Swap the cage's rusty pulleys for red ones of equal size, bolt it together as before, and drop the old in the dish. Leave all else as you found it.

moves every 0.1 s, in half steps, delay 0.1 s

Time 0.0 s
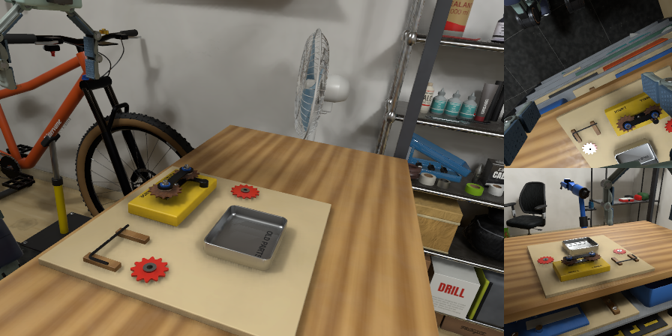C525 R418539407500600500552500586138e334448421

hold
B505500505
B518500518
B533500533
B546501545
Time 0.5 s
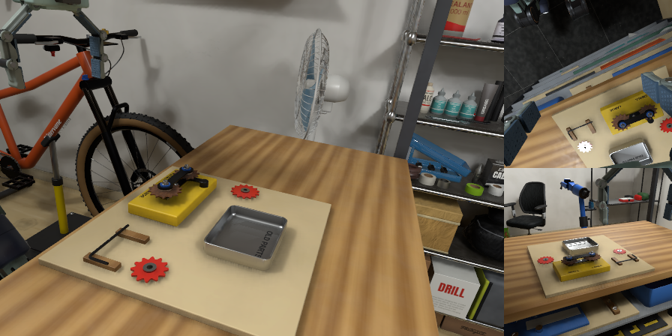C525 R425539409500600500547500588138e341448419

B551501551
B549501549
B539500540
B524500525
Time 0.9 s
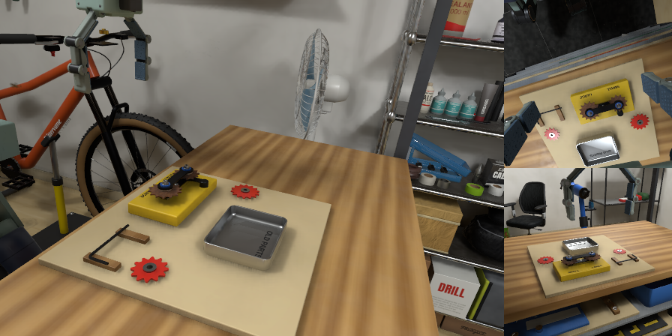C525 R444539414500600500535500594138e356448414

hold
hold
hold
hold
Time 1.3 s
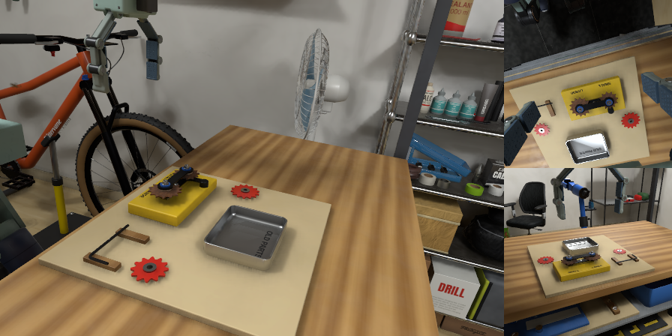C525 R447539416500600500532500595138e362448413

hold
hold
R501508488500490500460
R505516472500476500460
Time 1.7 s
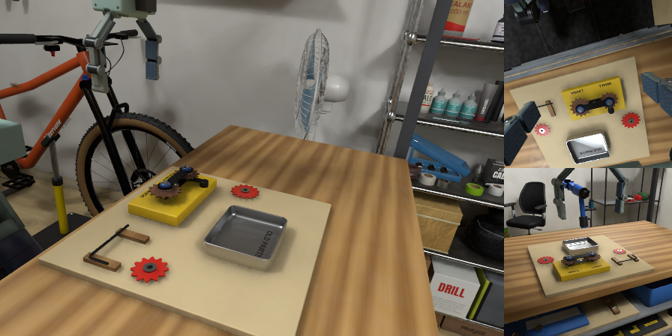C525 R447539416500600500532500595138e362448413

R509528453500462500460
R511538437500448500460
R512546423500434500460
R511552415500426500460
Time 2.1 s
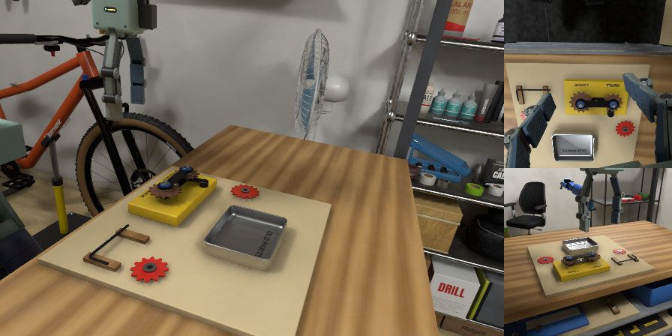C525 R449546405499600500499500600093e365448411

R508556408498422500460
R506556406498422498460
R502554406498422498465
R500554405498422500500
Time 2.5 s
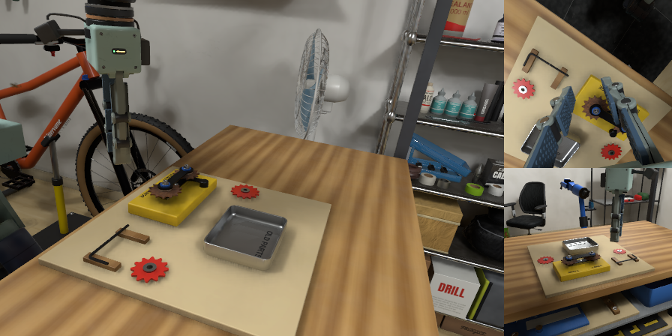C525 R451560382500600500438500578028e375452403

R499550411498426500500
R498546419498434500500
R498542438498450500500
R498540458500468500500
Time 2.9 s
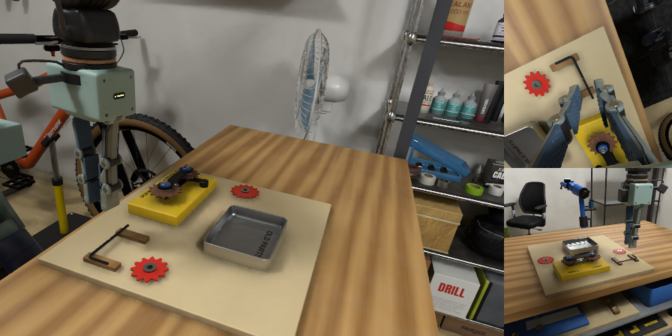C525 R451570364499600500408499540022e382456394

R500538480500484498500
R500534496498494498500
R500520502
hold
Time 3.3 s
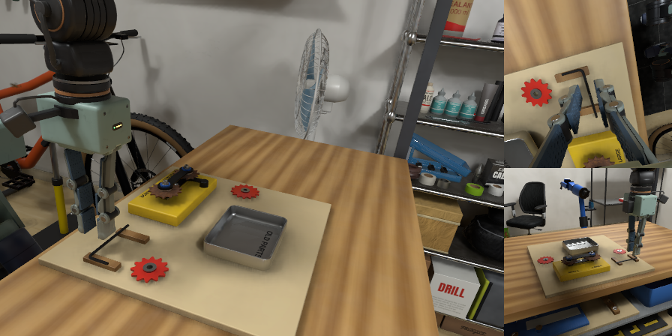C525 R451577362500600500405500533022e384458391

hold
hold
R502516500500500500494
R504534500
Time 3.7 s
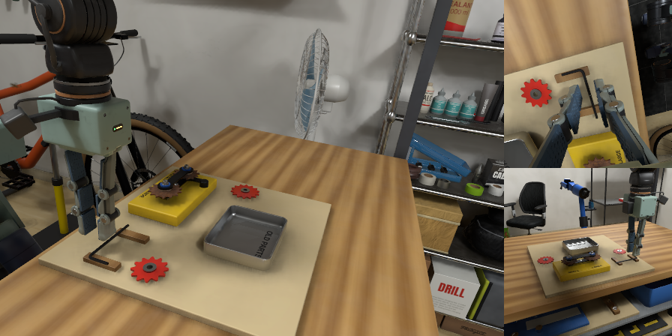C525 R451578362500600500406501533022e384458392

R504538500
R502532500
R500518500
R500506500500500500484
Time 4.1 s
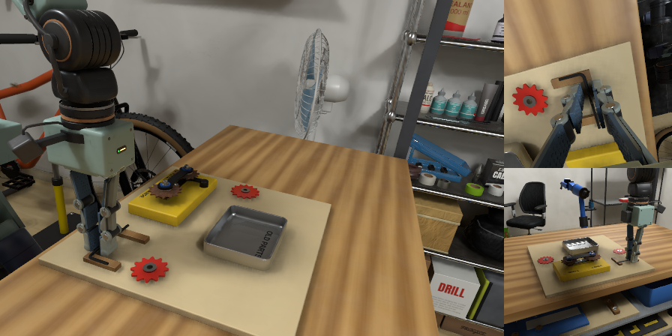C525 R451585362500600500406500533016e388460389

hold
hold
hold
hold
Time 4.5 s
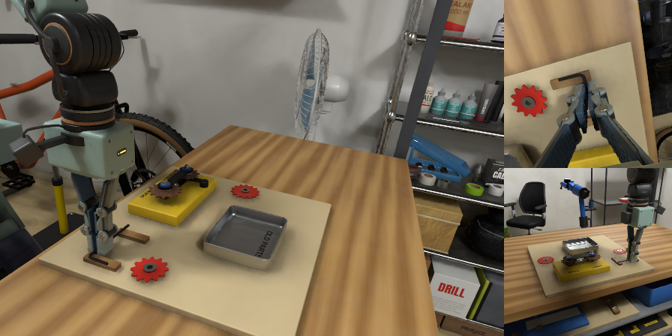C525 R452585362500600500406500533003e389460389

hold
R500498500
R498488502502500504500
R496478502503500508500
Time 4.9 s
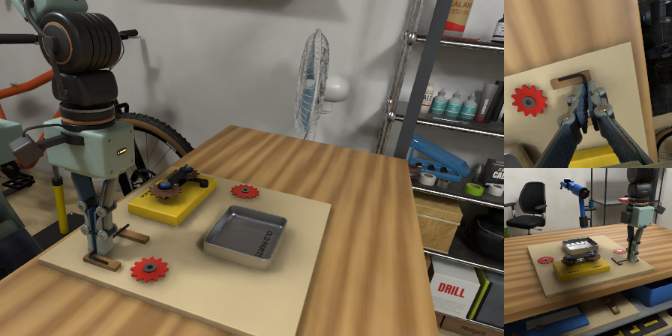C525 R451584362499600500406499533003e388460390

R491480505506500521500
R485488508511500533500
R483492510514500540500
R481494512516500542500
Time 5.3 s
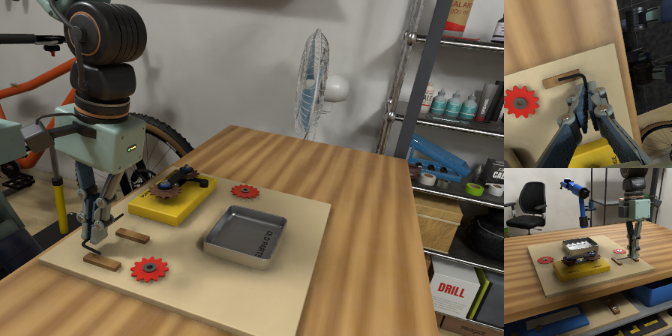C525 R449581363478597507408477532003e395465387

R478494514516500544500
R479496512516500544500
R483500508512500535500
R489508505508500523500
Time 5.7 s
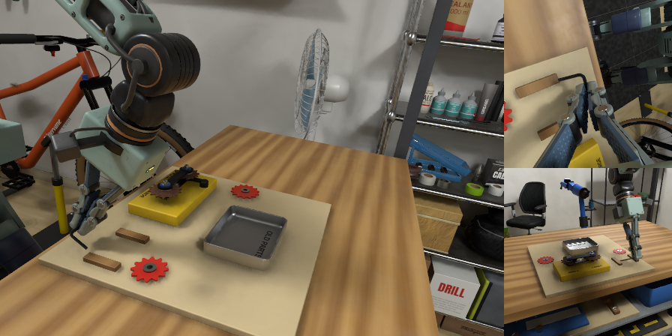C525 R445580366452586517419449528003e405475383

R496514502503500510500
R504516498
R508510497499500494500
R510500497495500487500
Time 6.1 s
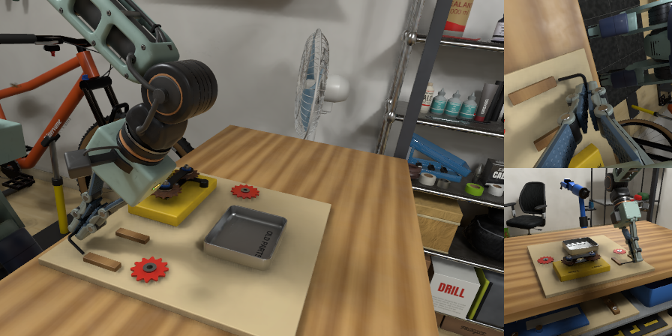C525 R445582366446582518422443527003e411482381

R508492497492500479500
R508488497491500473500
R506488497491500469500
R508490497489500469500
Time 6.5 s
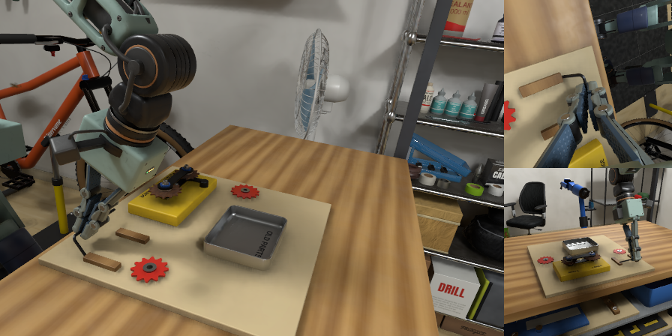C525 R446581365463592513413461530003e402471385

R510492497489500469500
R513492495489498469500
R513494495489498471500
R512496497489500471500
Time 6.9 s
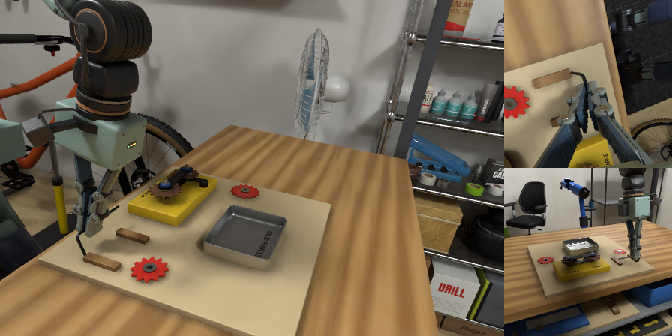C525 R447579365482598506407481532003e393464388

R508496497491500471500
R506496497491500473500
R502496498494500483500
R498492502
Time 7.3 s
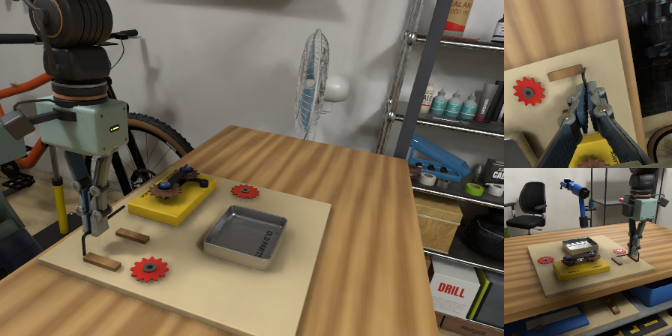C525 R449578364504600499406504533002e382456393

R498484502502500504500
R500478500503500508500
R500486500
hold
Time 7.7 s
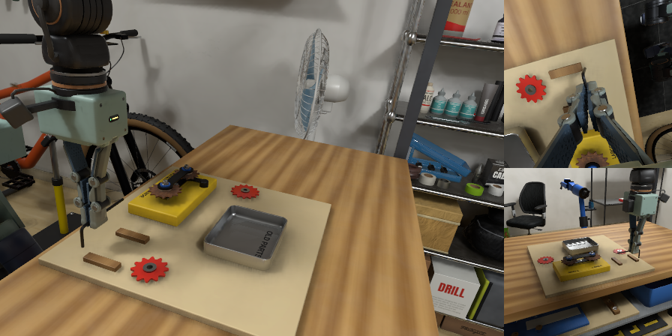C525 R449575364500600500405500533002e382456393

hold
hold
R505490509500502500500
R512478519500508500500
R526464537498514500500
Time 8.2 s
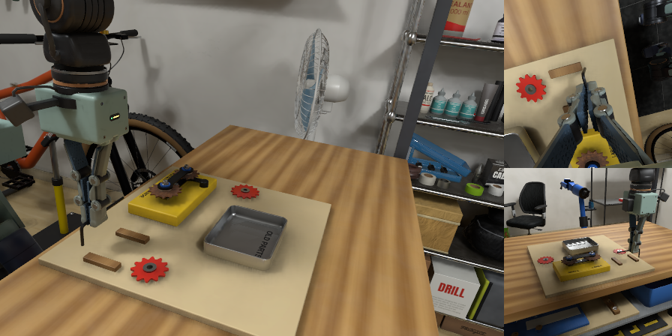C525 R450573366500600500406500534002e381455394

R539458552498520500500
R547456567498526498500
R553460574498530496500
R558472580498534496500
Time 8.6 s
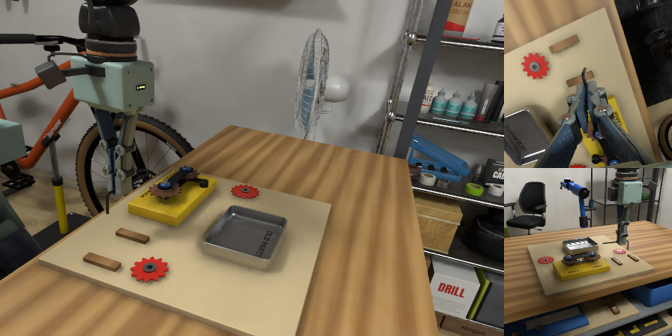C525 R457566376501600498412501547002e382455399

R560486585498534498500
R556494578496532498500
R547496567498528496500
R537496552500522496500
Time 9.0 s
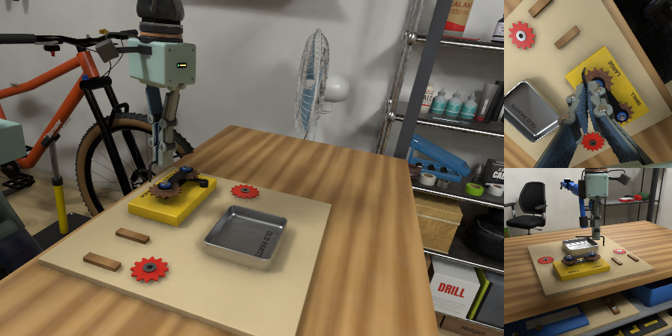C525 R471561396502600495428505569002e389457406

R523498533500514498500
R510500515500506498500
hold
hold
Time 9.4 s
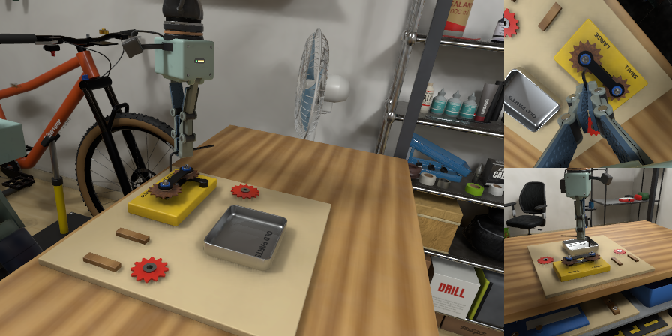C525 R475561402503600494435506575002e391458408

hold
hold
R492508495
R487516493500502500500
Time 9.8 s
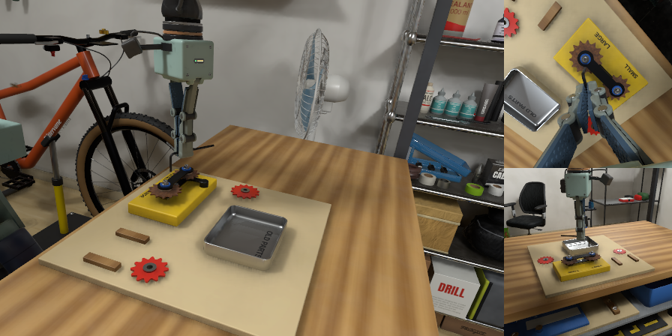C525 R474561402503600495434506575002e391458408

R489518493
R494516495
R498510498
R500506500
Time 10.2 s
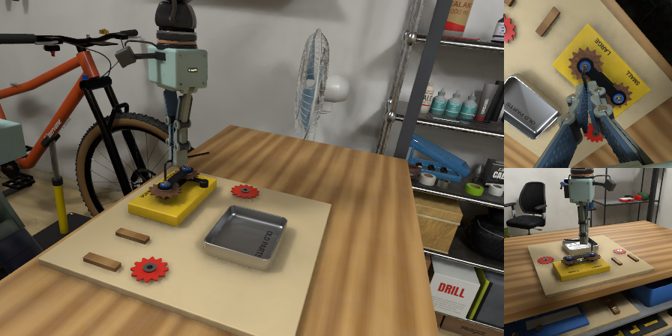C525 R473565400503600495435506576002e390458407

R500506500
R500506500
R500504500
hold
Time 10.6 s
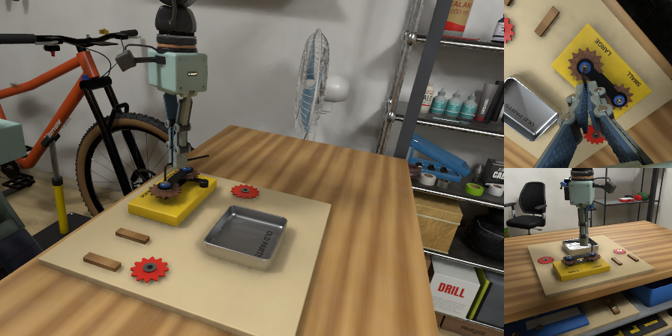C525 R473566400503600494435506576002e391458407

hold
R498500504500480500500
R493500505500462502500
R493500505500458502500
R493500505500460500500
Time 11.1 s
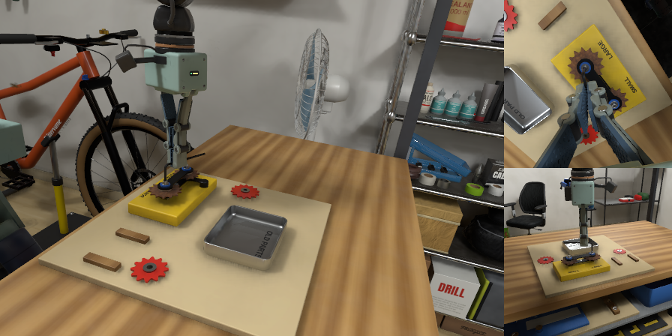C525 R472566401504600495423506564002e390458407

R493500505500462500500
R494500503500464502500
R489500505500448502500
R485500505500430500500
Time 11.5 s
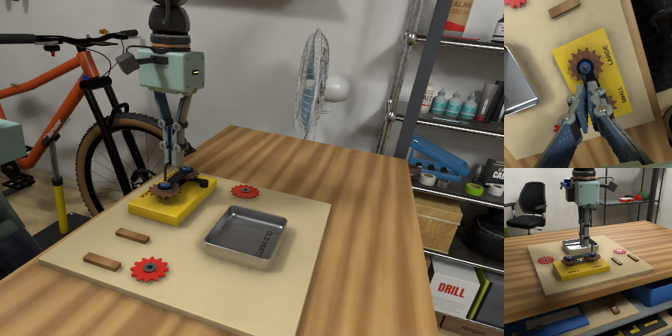C525 R470566402504600497408505540002e389457405

R484500502498426500500
R484502500500428500500
R486500499500436502500
R488500497500442502500
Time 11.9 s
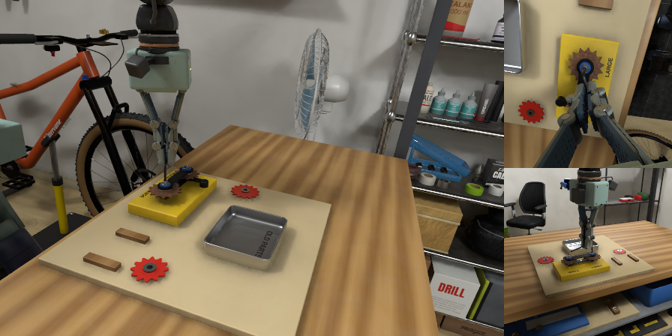C525 R467566402506600500402506480002e384455402

R488502497500450500500
R492502495500460500500
R496502498500476500500
hold
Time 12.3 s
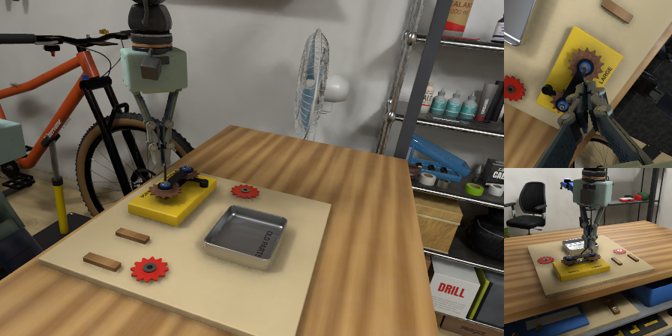C525 R465566402506600502412506452002e383455400

hold
R502500500500510500500
R504498502500518502500
R506490503499514506500
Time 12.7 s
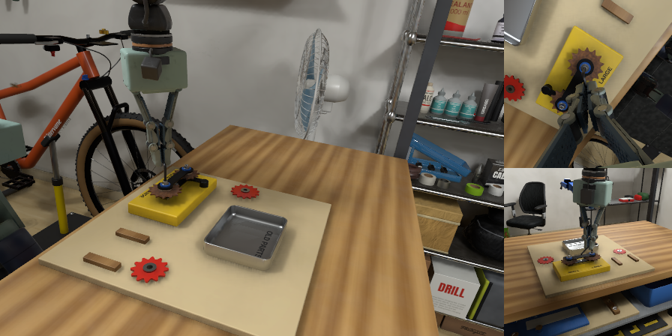C525 R465566402506600501410506456002e383455400

R508480505499510510500
R513482513497522508500
R520488524498540504500e518506522
R528494537498560500500
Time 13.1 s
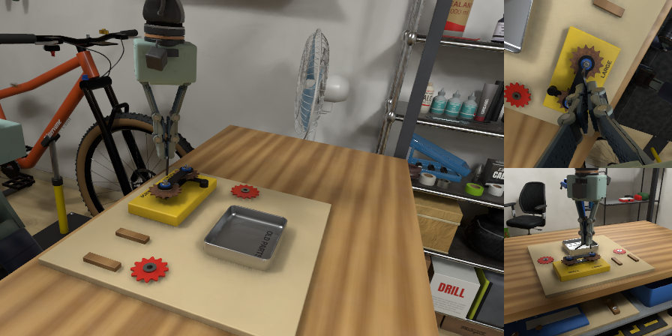C525 R467562404500600499404500471002e386456401

R534496544496576498500
R536498544496586496500
R538496544499588494500
R536496540499586494500
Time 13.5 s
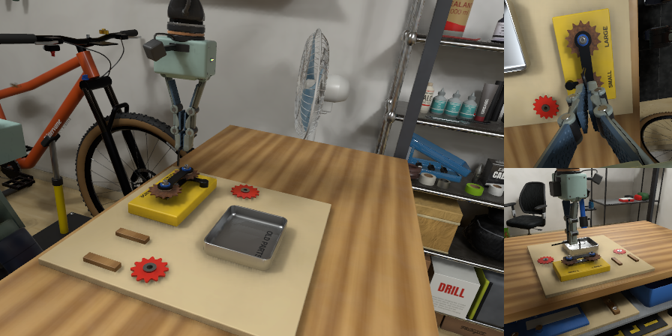C525 R474561413501600497404502529002e392459408

R531498535499578494500
R521498526499560494500
R512498515498538496500
R507498507500520498500
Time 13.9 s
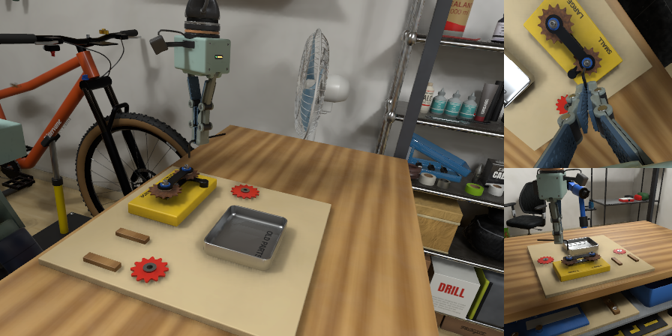C525 R480561420503600494431506572002e396461414

hold
hold
hold
R494508495502498500500
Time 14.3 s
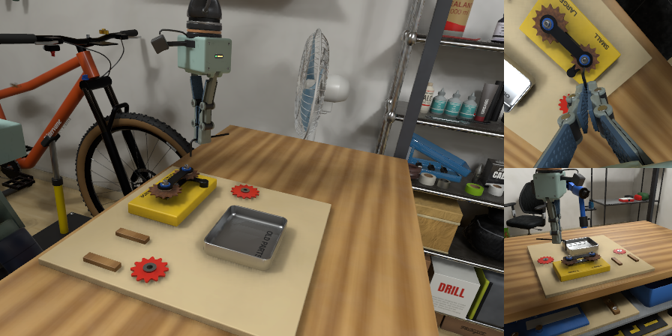C525 R481561421503600495435506576002e397462415

R489518491
R491518493502498500500
R494514497
R498512498500498502500
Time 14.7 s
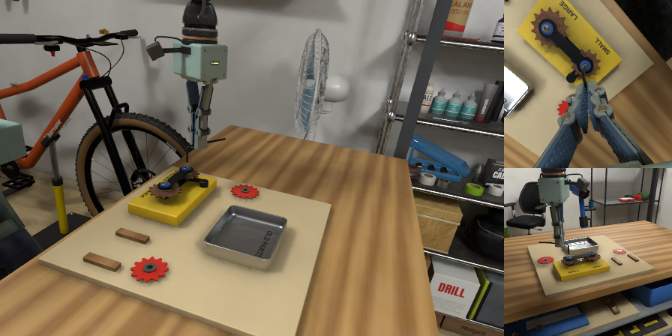C525 R479564419503600496434505575002e396461413

R500508498
R500506500
R500506500
hold
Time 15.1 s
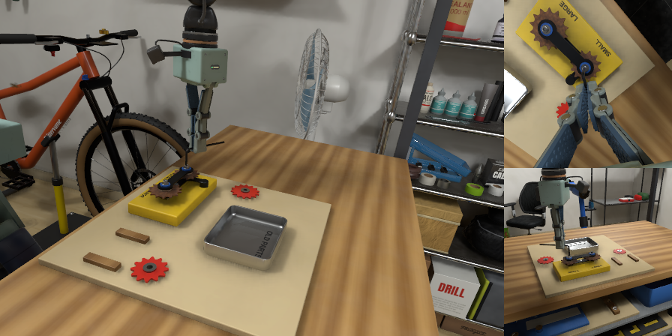C525 R479565419502600496434504575002e397462414

hold
R500502500
R500498500
hold
R500498502
hold
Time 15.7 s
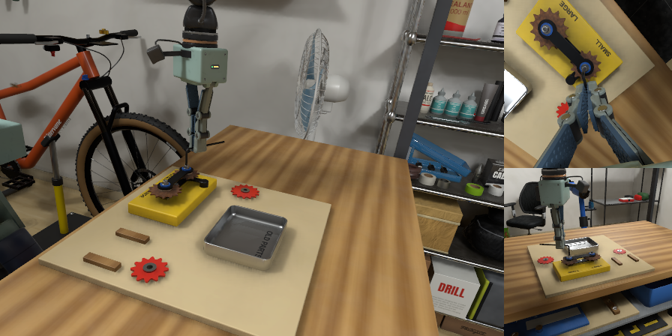C525 R479565419502600496434504575002e397462413

R502502500
R502506500
R500506500
R500504500
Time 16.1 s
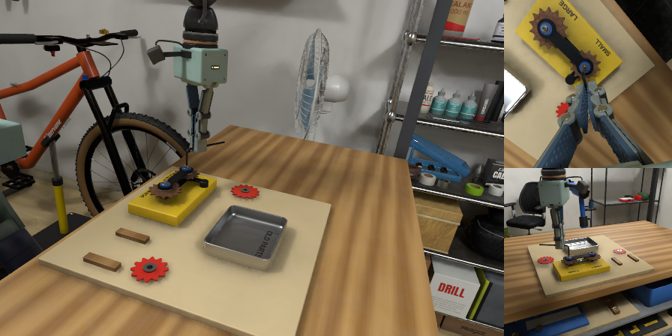C525 R479565419502600496434504575002e397462414

hold
hold
R496500502500482500500
R493500505502462500500
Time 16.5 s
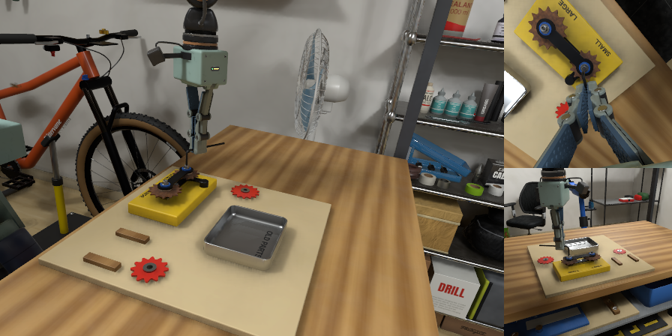C525 R479566420502600496432504573002e397462414

R491500505502458500500
R491500505500460500500
R491500505500462500500
R492500503500462500500
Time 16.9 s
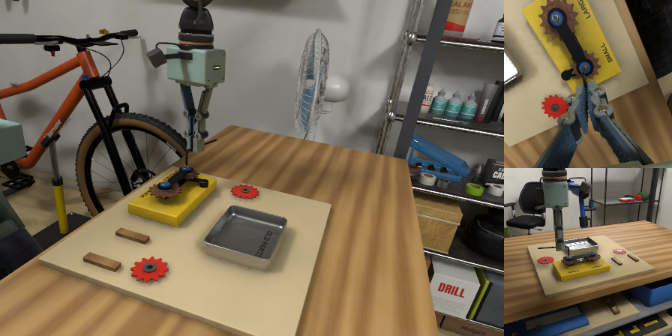C525 R478566421503600497414504551002e395461412

R487500505500444500500
R481500504500422500500
R480500502502416502500
R482502498500418502500
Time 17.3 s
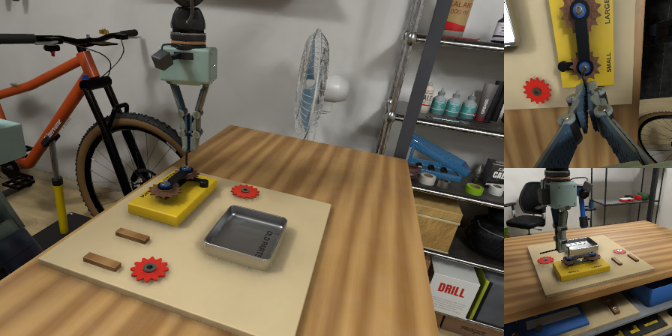C525 R475566422505600499400505506002e393459409

R484502496500426502500
R486502495500434502500
R488502495500442502500
R490502495500452500500
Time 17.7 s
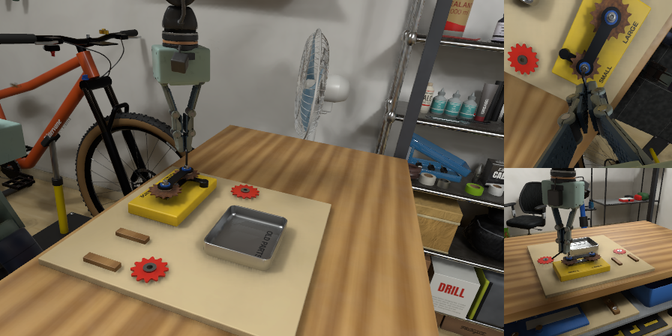C525 R471566421504600501414504449002e390458404

R494502495500474500500
R498502498500492502500
R500502500
R500502500500500500500
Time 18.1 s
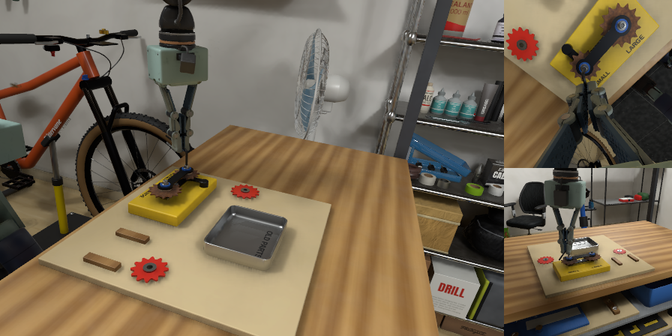C525 R470566420503600502421504439002e390458403

hold
hold
R502500502500510502500
R504498502500518502500
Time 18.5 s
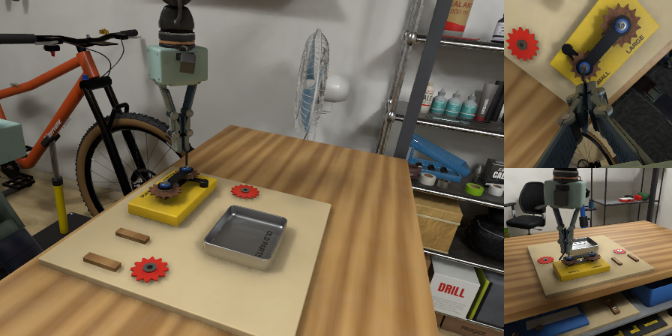C525 R470566420504600502420504440002e389458403

R502490500500516504500
R499480494497508506500
R494484477498510504500
R492494459498518498500
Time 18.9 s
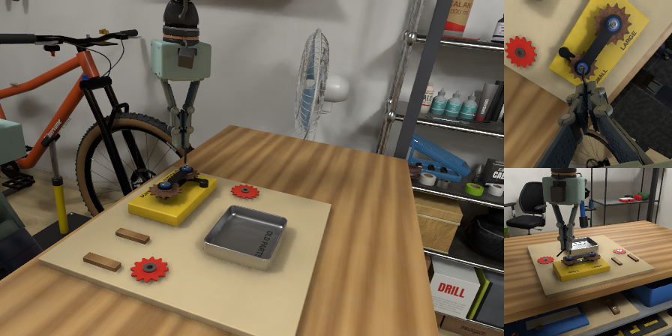C525 R470563419501600500415501448002e390458404

R485502434499530494500
R479502415499538492500
R478502405499540492500
R478502399499542492500
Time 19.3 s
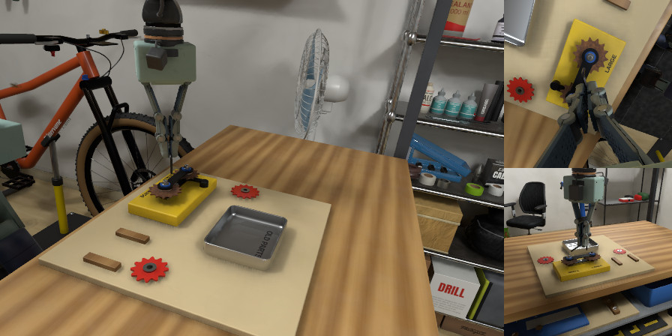C525 R466563401506600499404505474002e383455401

R477504397499544492500
R476506399499542492500
R478520403501542492500
R479534407501540492500
